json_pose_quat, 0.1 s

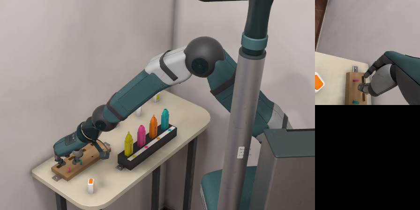R 305 577 58, 35 1 -94, -4 100 0, 8, tips 15 30 125, 15 64 125, 6 43 74. Base. Camera -905 455 1083, 82 -10 -56, -10 -99 3
{"arm": {"position": [0.305, 0.577, 0.058], "rotation": [0.179, -0.022, 0.984, 0.003], "gripper": 0.008, "thumb": [0.015, 0.030, 0.125], "index": [0.015, 0.064, 0.125], "middle": [0.006, 0.043, 0.074]}, "base": [0.000, 0.000, 0.000]}

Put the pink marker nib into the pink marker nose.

{"arm": {"position": [0.305, 0.577, 0.055]}}
